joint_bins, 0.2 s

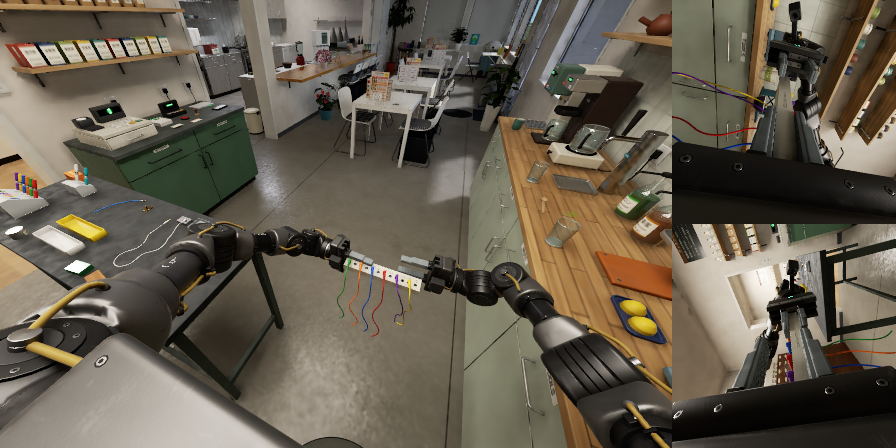R joints 56 7 -55 33 -63 49 -83, 607 32 181, -4 100 1, 0 1 -100, 38. L joints 57 34 -90 61 -5 66 -37, 575 127 168, -7 -100 1, 0 1 100, 20. Torso joints 822. Head 24 41. Camera 128 35 725, 69 31 -66, 41 -91 0

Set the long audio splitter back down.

130 125 116 117 134 140 128 87 129 127 127 127 128 129 128 0 128 128 128
